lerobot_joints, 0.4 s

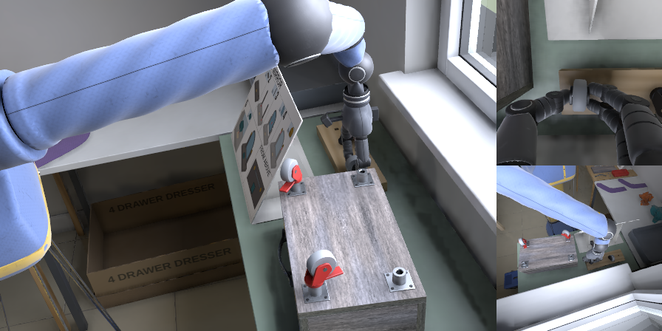R joints 102 20 -123 80 -64 16 81, 890 -118 832, -1 0 -100, 34 94 0, 24, tips 0 -23 175, 15 23 178, -15 23 178. Torso joints 669. Camera 279 -1084 1657, 26 78 -57, 90 -41 -14
{"j1.pos": 101.7, "j2.pos": 19.6, "j3.pos": -122.6, "j4.pos": 80.0, "j5.pos": -63.6, "j6.pos": 15.8, "j7.pos": 81.0, "grip.pos": 15, "thumb_x.pos": 0.0, "thumb_y.pos": -23.3, "thumb_z.pos": 175.2, "index_x.pos": 15.2, "index_y.pos": 22.5, "index_z.pos": 177.7, "middle_x.pos": -15.2, "middle_y.pos": 22.9, "middle_z.pos": 177.7, "t1.pos": 669.4}

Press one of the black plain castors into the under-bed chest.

{"j1.pos": 102.4, "j2.pos": 19.8, "j3.pos": -122.2, "j4.pos": 80.3, "j5.pos": -64.4, "j6.pos": 16.2, "j7.pos": 81.0, "grip.pos": 6, "thumb_x.pos": 0.0, "thumb_y.pos": 5.2, "thumb_z.pos": 162.0, "index_x.pos": 15.2, "index_y.pos": -1.4, "index_z.pos": 168.6, "middle_x.pos": -15.2, "middle_y.pos": -1.0, "middle_z.pos": 168.6, "t1.pos": 669.5}
